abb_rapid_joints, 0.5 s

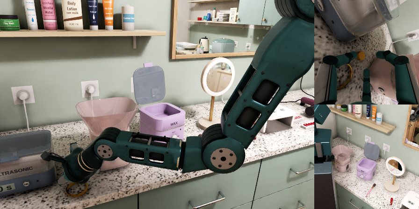R joints -12 14 79 -2 -47 94, 626 16 913, 65 -54 -54, -34 -84 42, 55, tips 0 -36 152, 31 18 153, -31 18 153. Torso joints 775. Camera 168 508 1362, 33 -87 -35, -93 -36 2
MoveAbsJ [-12.1,14.1,79.1,-1.9,-46.6,94.3], vmax, fine, tool0;
g_MoveTo 55.3;
Set_thumb [0.0,-35.9,152.5];
Set_index [31.2,18.0,152.7];
Set_middle [-31.2,18.0,152.7];
Set_torso [775.4];

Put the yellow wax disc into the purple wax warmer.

MoveAbsJ [-8.3,18.7,66.7,2.4,-38.8,88.5], vmax, fine, tool0;
g_MoveTo 55.7;
Set_thumb [0.0,-36.1,152.5];
Set_index [31.3,18.6,152.7];
Set_middle [-31.3,18.6,152.7];
